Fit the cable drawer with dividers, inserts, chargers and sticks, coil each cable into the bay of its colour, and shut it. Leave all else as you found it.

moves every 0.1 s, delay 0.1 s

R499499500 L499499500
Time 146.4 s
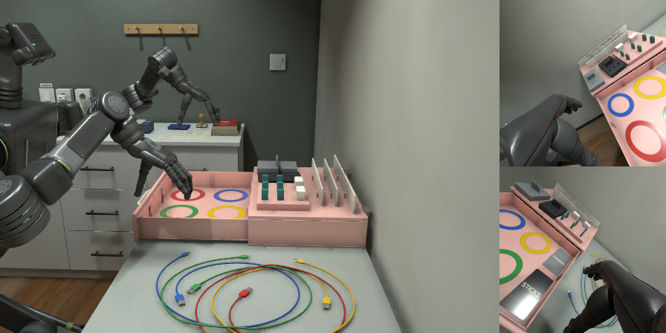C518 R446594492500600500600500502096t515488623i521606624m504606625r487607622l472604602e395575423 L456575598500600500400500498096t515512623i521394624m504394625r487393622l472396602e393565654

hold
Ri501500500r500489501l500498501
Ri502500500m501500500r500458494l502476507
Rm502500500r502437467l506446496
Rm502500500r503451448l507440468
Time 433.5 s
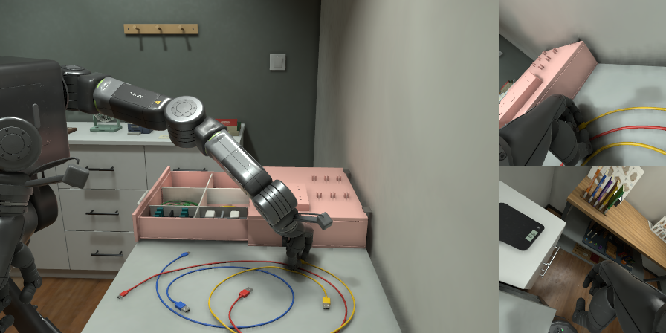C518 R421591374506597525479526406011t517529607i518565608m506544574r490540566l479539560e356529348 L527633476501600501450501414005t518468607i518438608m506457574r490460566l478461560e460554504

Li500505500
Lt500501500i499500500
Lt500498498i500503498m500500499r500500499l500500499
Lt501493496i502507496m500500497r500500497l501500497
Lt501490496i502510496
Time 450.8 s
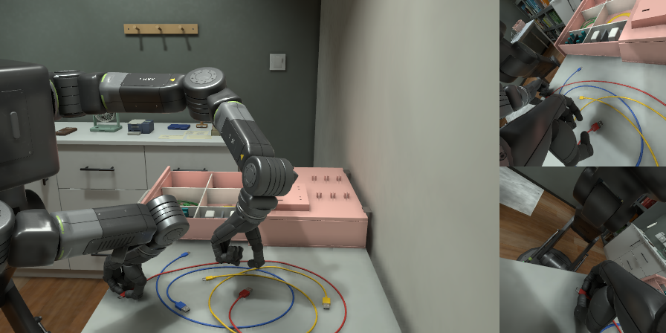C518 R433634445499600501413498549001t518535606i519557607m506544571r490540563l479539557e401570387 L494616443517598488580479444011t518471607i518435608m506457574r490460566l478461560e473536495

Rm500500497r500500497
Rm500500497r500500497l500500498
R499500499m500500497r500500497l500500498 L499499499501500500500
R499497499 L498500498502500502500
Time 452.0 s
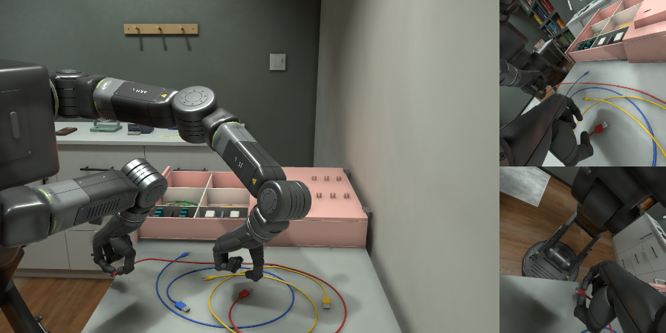C518 R430621447515598492414518549001t518535606i520557607m506545563r490541557l478541551e402562381 L493620441500600500582500442011t518471607i518435608m506457574r490460566l478461560e469545481

hold
hold
hold
L500505502500503500500
L501512504500505500500
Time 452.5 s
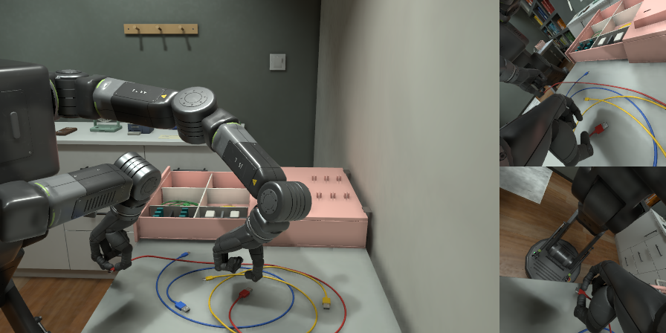C518 R429620447518598490415521548001t518535606i520557607m506545563r490542556l478542551e402560380 L492620441500600500582500442011t518471607i518435608m506457574r490460566l478461560e468546480

L502520506501507500500
L503523506501508500500
L502524505501506500500
L500521502500503500500
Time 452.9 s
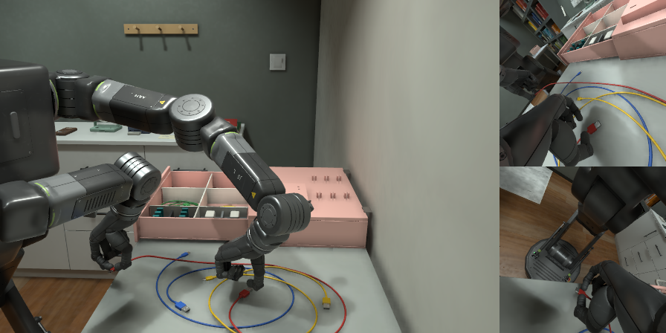C518 R429620447518598490415521548001t518535606i520557607m506545563r490542556l478542551e402560380 L494627443499600501577501436011t518471607i518435608m506457574r490460566l478461560e467550478

L499514501
L499509500
L499503500
hold
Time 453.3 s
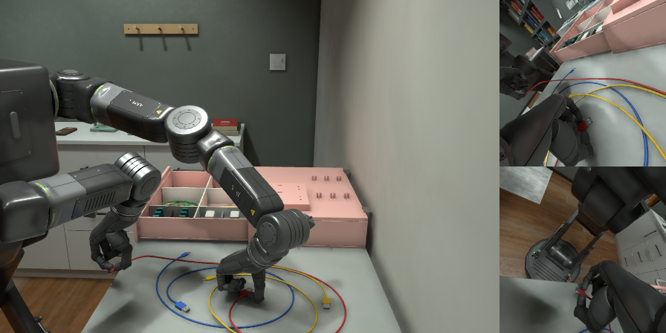C518 R429620447518598490415521548001t518535606i520557607m506545563r490542556l478542551e402560380 L494633444499600501575501434010t517471606i518435607m506457574r490460566l478461560e465555475

hold
Lt500498501i500502501
R499499500 Lt500495501i500504501
hold
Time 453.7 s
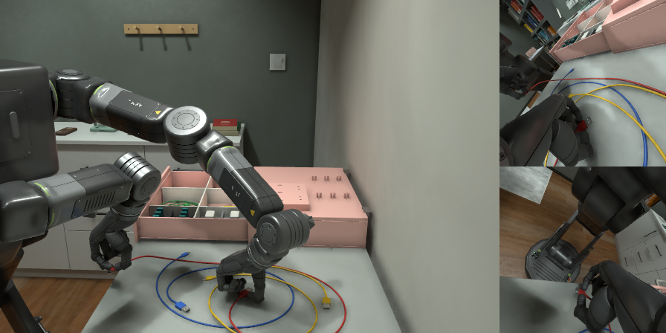C518 R429620447518598490415521548001t518535606i520557607m506545563r490542556l478542551e402560380 L494633444499600501575501434009t517470606i518435607m506457574r490460566l478461560e465555475

Lt500497500i500505500
Li500505500
Lt500500499i500503499
Lt501492496i501508496m500500498r500500497l501500498
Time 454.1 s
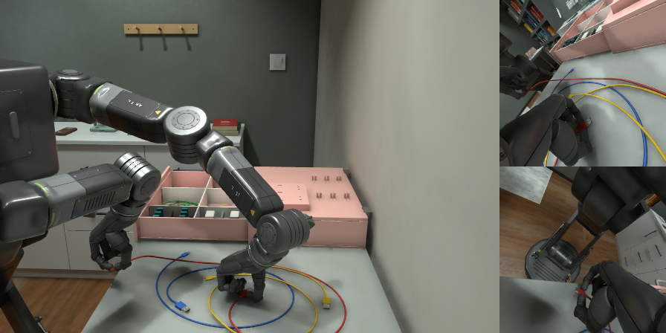C518 R429620447518598490415521548001t518535606i520557607m506545563r490542556l478542551e402560380 L494633444499600501575501434004t517468606i518440607m506457574r490460566l478461560e465555475

Lt502485492i503513492m500500497
Lt502484492i503514492m500500497r500500497l501500497
Lt502483491i503516491m500500497r500500497
Lt502483491m500500497r500500497l501500498
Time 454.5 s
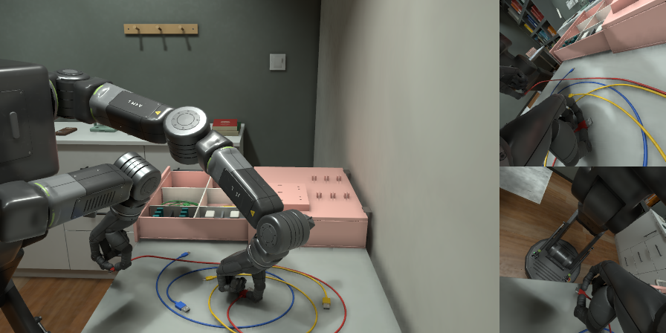C518 R429620447518598490415521548001t518535606i520557607m506545563r490542556l478542551e402560380 L494634444499600501575501434003t517466605i520440607m507457571r490460563l479461557e465555475

Lm500500497r500500497l500500498
Lm500500497r500500497l500500498
hold
L498497500m500500497r500499497l500499498
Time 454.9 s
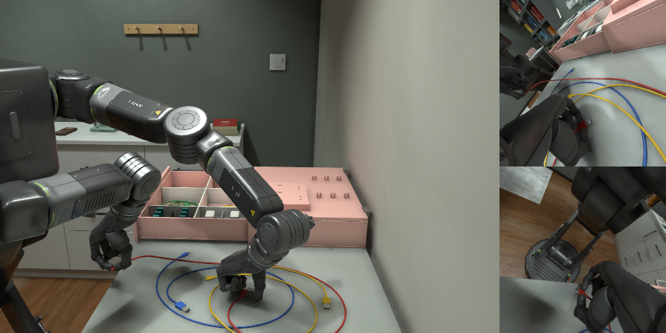C518 R429620447518598490415521548001t518535606i520557607m506545563r490542556l478542551e402560380 L494634444499600501575501434003t517467606i518440607m507457567r490460559l479461554e465555475

L498490500
R500497498500500499500 L499478501499502499500
R502493496499499498500 L501465502498506498500i504517490m500499498r499499499l500499498
R505486491499498497500 L504458504496512496500
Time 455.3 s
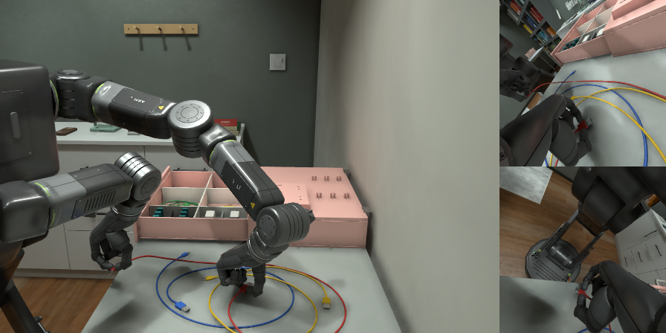C518 R430619447519598490415521548001t518535606i520557607m506545563r490542556l478542551e402560380 L494629444500600500573500432003t517467606i518440607m507457564r490459557l479460552e466552477

R509478485498496496500 L508459506494517495500
R513472480498495496500 L511462508492522494500m500499500r500498499l500499500e508461528
R515469478498494495500 L512464509490526493500
R514467477498494495500 L511464509489528494500
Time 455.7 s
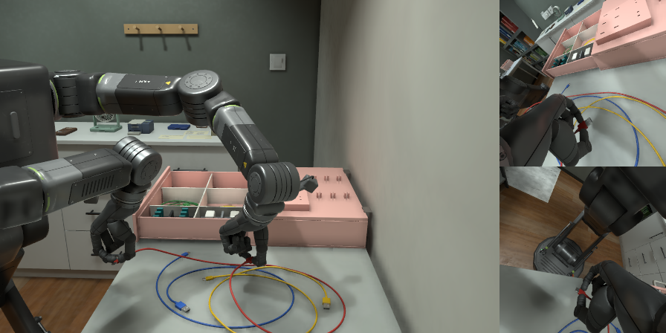C518 R434611441524596489414527542001t518535606i520557607m506545563r490542556l478542551e402554377 L498613446506599490554488417004t517467606i518440608m507455563r490457556l478458551e471537488

R513464477497493495500 L508463509490528495500
R510461478497493495500 L504461508491528497500
R507458479498493495500 L500459507491530498500
R505457479499494496500 L497458506492530500500
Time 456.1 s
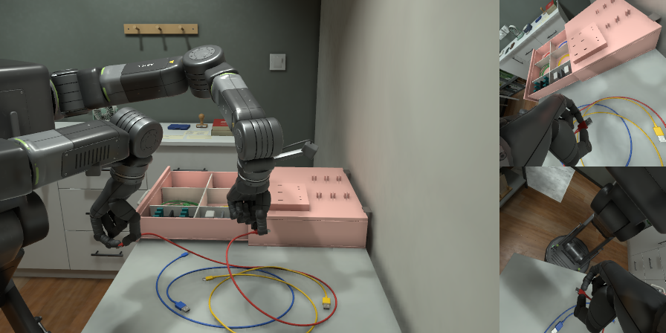C518 R440596432532594488412534533001t518535606i520557607m506545563r490542556l478542551e401545373 L502599449505596474517473405004t518467606i518440608m507455563r490457556l478458551e472525502

R504456480499494497500e493465489 L496458506492530500500
R504456479499494497500e493460492 L496458506493530501500
R504455480499493496500e490456492 L495457506493530502500
R503455482499493497500e490462493 L493456504493528502500
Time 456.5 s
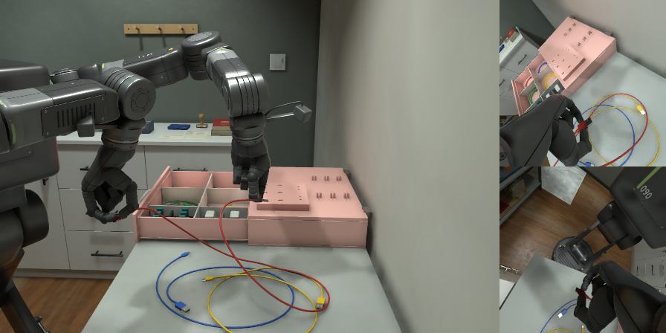C518 R442579424537592490411539525001t518535606i520557607m506545563r490542556l478542551e399532369 L500582451492593464478463410004t518467606i518440608m507455563r490457556l478458551e471517515

R501454485500494497500e489462497 L489456502493524502500
R498450489502495498500e487461498 L484453499493517501500
R495449494503496498500e486461500 L477452496494510500500
R493447498504497498500e485462502 L473449493493505499500
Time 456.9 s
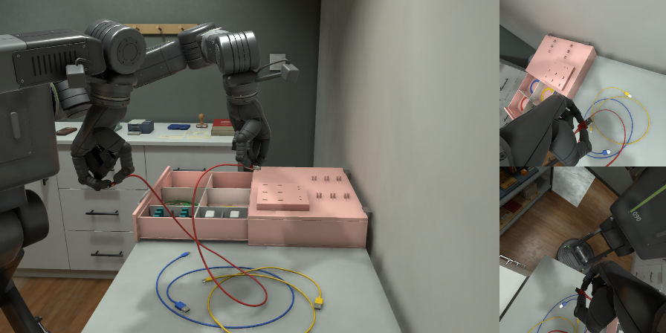C518 R443561419541591494411542518001t518535606i520557607m506545563r490542556l478542551e394516366 L495565451479589460454455424004t518467606i518440608m507455563r490457556l478458551e468512524

R491447501505497499500e485463505 L470450492493503499500
R491447502505497499500e485465507 L470450491493501499500
R491446502505497499500e484465509 L470449491494501499500
R491448501505497499500e484468509 L471450491494501499500
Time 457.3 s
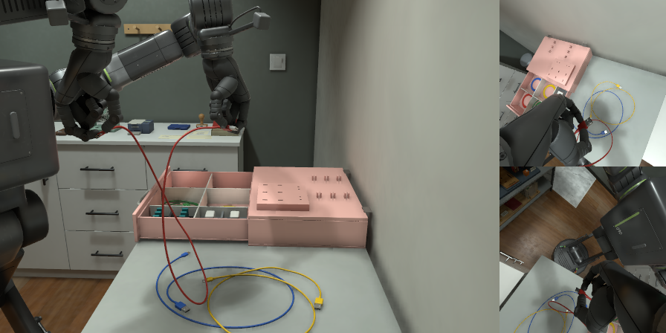C518 R440540419543590502411542517001t518535606i520557607m506545563r490542556l478542551e388501368 L484545448479585452451449430004t518467606i518440608m507455563r490457556l478458551e464505528

R492450501504497499500e487473510 L472453492494501499500
R493458501503497499500e488476511 L476460493494501500500
R495469501503498499500e490481510 L482471494496500500500
R496481500 L489482496
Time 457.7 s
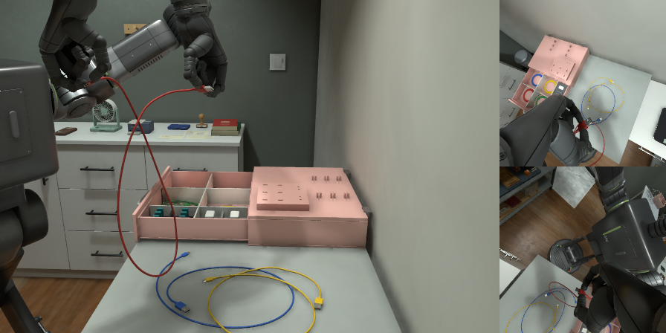C518 R437521420544589509411542516001t518535606i520557607m506545563r490542556l478542551e382490372 L474528445479582446449444435004t518467606i518440608m507455563r490457556l478458551e460497528

L494491498499500500500
hold
R499500500500500500500
hold
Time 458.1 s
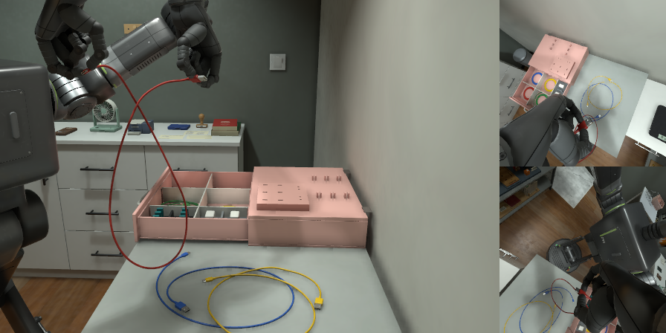C518 R437518420544589510411542516001t518535606i520557607m506545563r490542556l478542551e380487373 L472524444479581445449443436004t518467606i518440608m507455563r490457556l478458551e459496527

R498499500
hold
L498499499
R498498499
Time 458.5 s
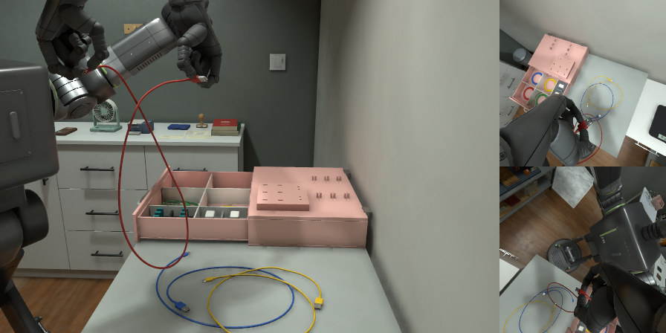C518 R437518421544589510411542516001t518535606i520557607m506545563r490542556l478542551e380487373 L472525444479581445449443436004t518467606i518440608m507455563r490457556l478458551e459496527

L498499499
hold
hold
hold
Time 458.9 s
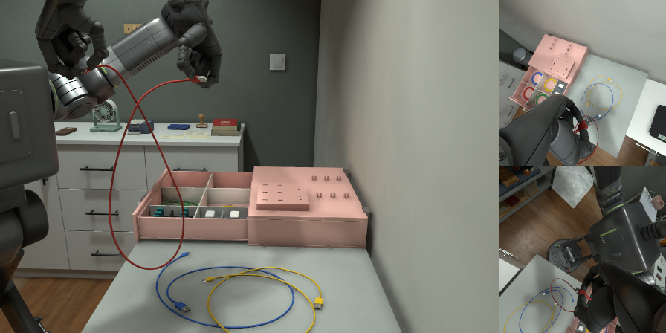C518 R437518420544589510411542516001t518535606i520557607m506545563r490542556l478542551e380487373 L472525444479581445449443436004t518467606i518440608m507455563r490457556l478458551e459496527

hold
hold
hold
hold
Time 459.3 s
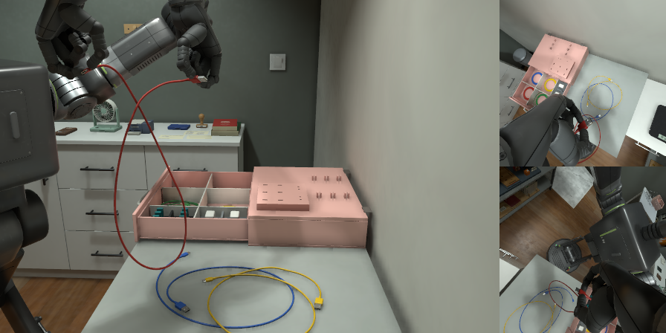C518 R437518420544589510411542516001t518535606i520557607m506545563r490542556l478542551e380487373 L472525444479581445449443436004t518467606i518440608m507455563r490457556l478458551e459496527

hold
hold
hold
hold
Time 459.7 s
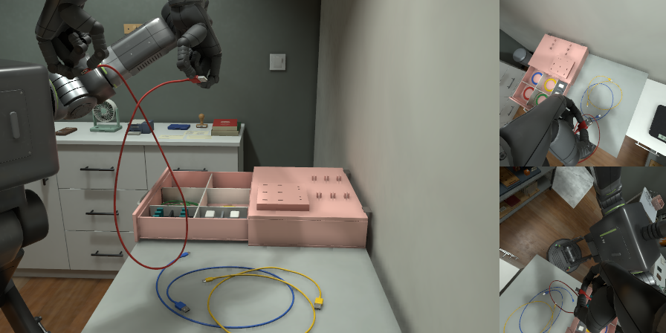C518 R437518420544589510411542516001t518535606i520557607m506545563r490542556l478542551e380487373 L472525444479581445449443436004t518467606i518440608m507455563r490457556l478458551e459496527

hold
hold
hold
B498504504
B495512511
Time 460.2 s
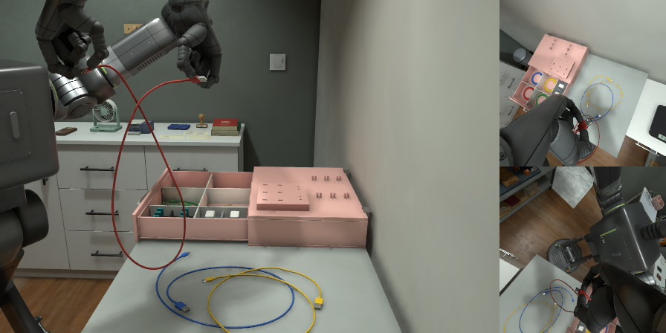C518 R437518420544589510411542516001t518535606i520557607m506545563r490542556l478542551e380487373 L472525444479581445449443436004t518467606i518440608m507455563r490457556l478458551e459496527

R498499502 B491522521
B487530529
R500499507 B482538537
B479545544
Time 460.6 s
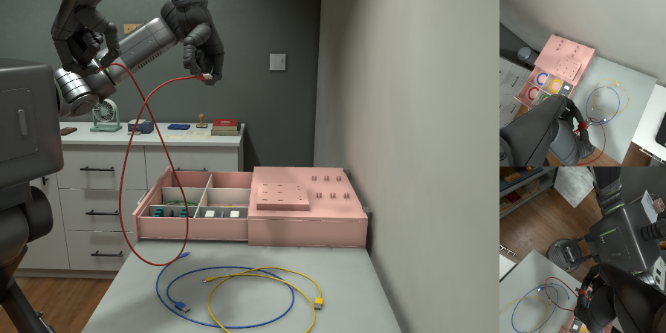C518 R440518432544589513410542511001t518535606i520557607m506545563r490542556l478542551e386487383 L474525458482581444453443432004t518467606i518440608m507455563r490457556l478458551e457496542

B476551549
B474555553
B472558556
B472559558
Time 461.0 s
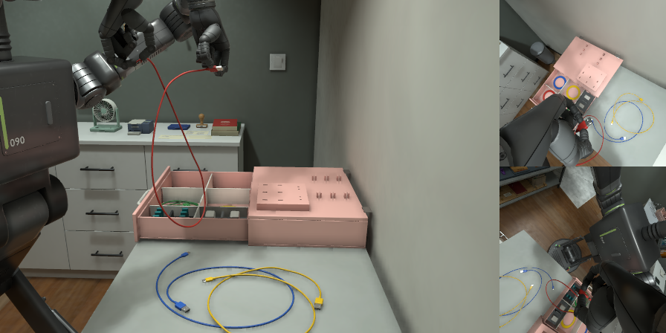C518 R447518474541589519409542497001t518535606i520557607m506545563r490542556l478542551e403487420 L477525505491581442465443426004t518467606i518440608m507455563r490457556l478458551e444496589

B472558557
B473557556
L498499497 B474554553
B476550549
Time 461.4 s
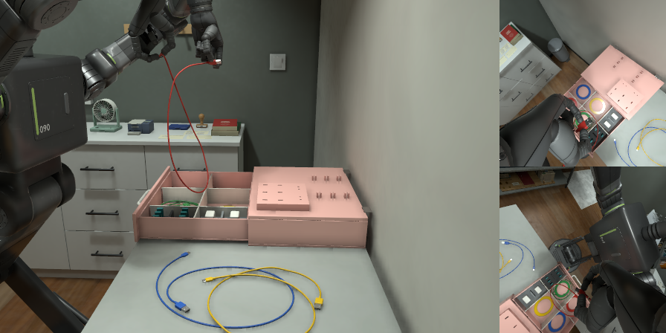C518 R447518512538589525411542483001t518535606i520557607m506545563r490542556l478542551e411487446 L472525547500581441476442422004t518467606i518440608m507455563r490457556l478458551e430496619

B479543543
B483536536
B487529528
B492520519
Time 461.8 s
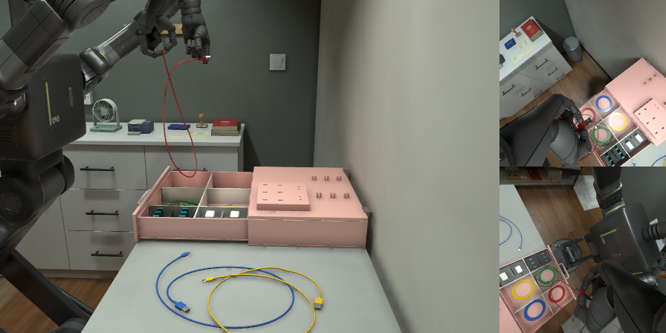C518 R442518544534589530414542471001t518535606i520557607m506545563r490542556l478542551e415487474 L462525582508581441486442419004t518467606i518440608m507455563r490457556l478458551e412496648

B496511510
hold
hold
hold
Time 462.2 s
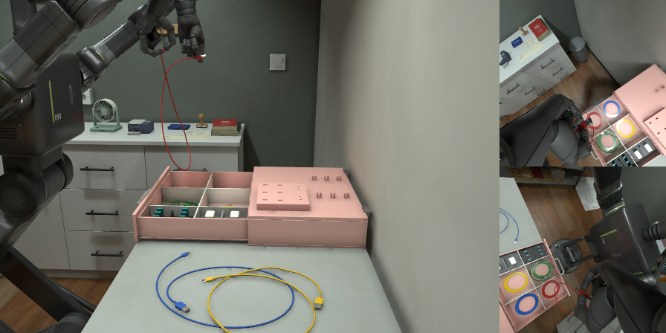C518 R440518553533589531415542468001t518535606i520557607m506545563r490542556l478542551e416487482 L459525592510581442489443419004t518467606i518440608m507455563r490457556l478458551e406495656

hold
hold
hold
hold
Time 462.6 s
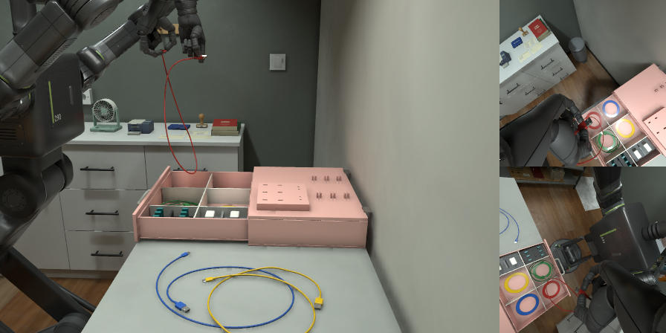C518 R441518552533589531415542469001t518535606i520557607m506545563r490542556l478542551e416487483 L459525591510581442489443419004t518467606i518440608m507455563r490457556l478458551e406496656

hold
hold
hold
hold
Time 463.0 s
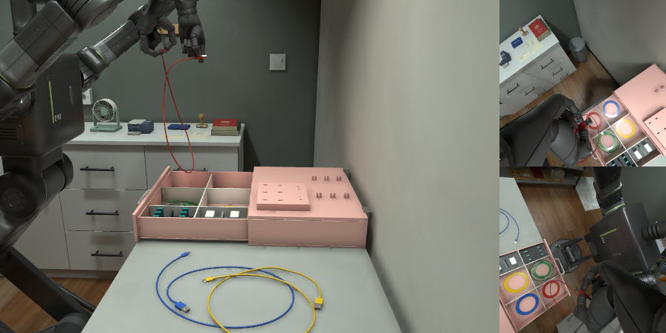C518 R441518552533589531415542469001t518535606i520557607m506545563r490542556l478542551e416487483 L459525591510581442489443419004t518467606i518440608m507455563r490457556l478458551e406496656

hold
hold
hold
hold
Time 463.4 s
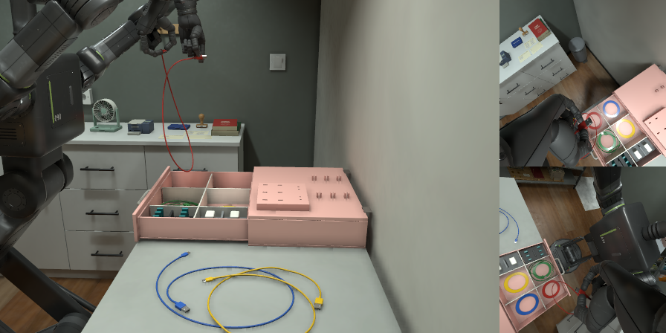C518 R441518553533589531415542468001t518535606i520557607m506545563r490542556l478542551e416487483 L459525591510581442489443419004t518467606i518440608m507455563r490457556l478458551e406496656

hold
hold
Rt502509496r500501500
hold
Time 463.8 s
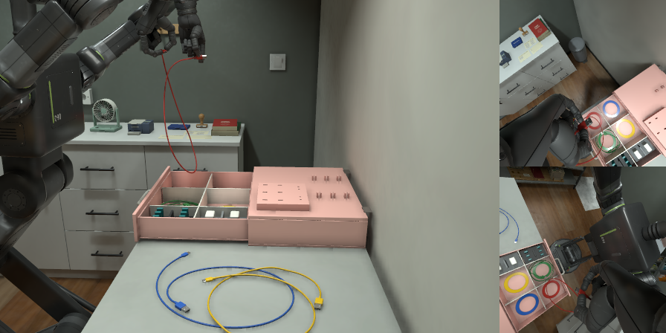C518 R441518553533589531415542469001t518535606i520557607m506545563r490542556l478542551e416487483 L459525591510581442489443419004t518467606i518440608m507455563r490457556l478458551e406496656

hold
hold
hold
hold
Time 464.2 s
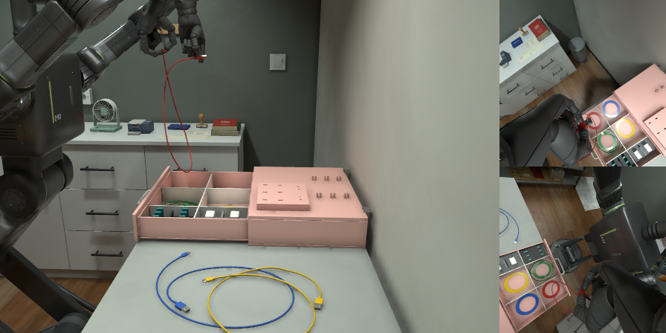C518 R441518553533589531415542468001t519535606i520557607m506545563r490543556l478542551e416487483 L459525591510581442489443419004t518467606i518440608m507455563r490457556l478458551e406496656

hold
hold
hold
hold
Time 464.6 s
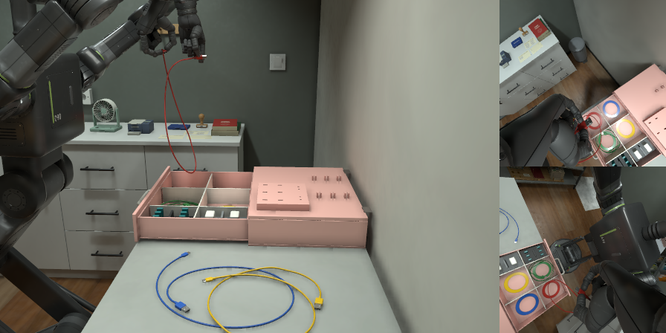C518 R441518553533589531415542469001t519535606i520557607m506545563r490543556l478542551e416487483 L459525591510581442489443419004t518467606i518440608m507455563r490457556l478458551e406496656

hold
hold
hold
hold
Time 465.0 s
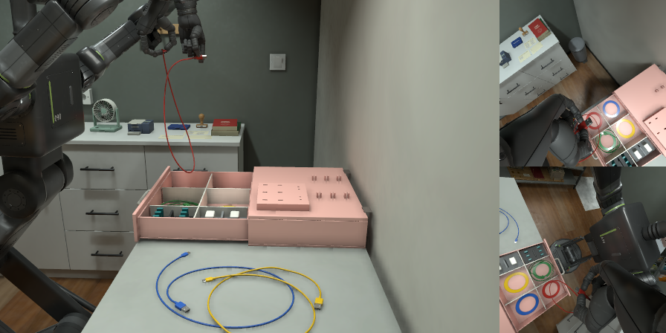C518 R441518553533589531415542469001t519535606i520557607m506545563r490543556l478542551e416487483 L459525591510581442489443419004t518467606i518440608m507455563r490457556l478458551e406496656

hold
hold
hold
hold
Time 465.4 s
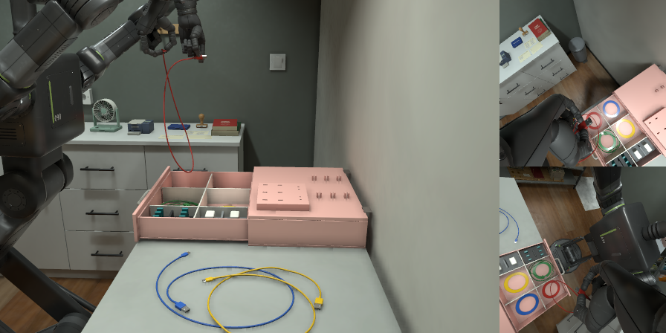C518 R441518553533589531415542468001t519535606i520557607m506545563r490543556l478542551e416487483 L459525591510581442489443419004t518467606i518440608m507455563r490457556l478458551e406496656

hold
hold
hold
hold
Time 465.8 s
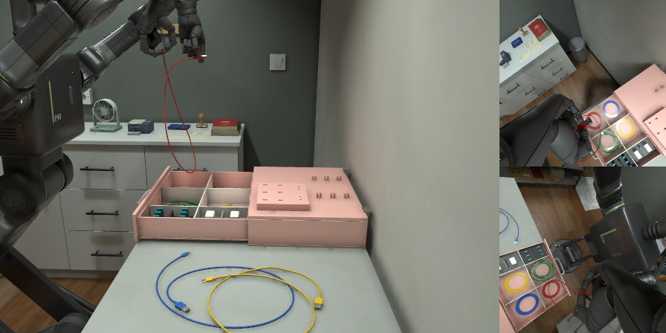C518 R441518553533589531415542468001t519535606i520557607m506545563r490543556l478542551e416487483 L459525591510581442489443419004t518467606i518440608m507455563r490457556l478458551e406496656

R499509498 L499508501
R499520497 L500520503
R501538495 L501538507
R502550493 L503550509
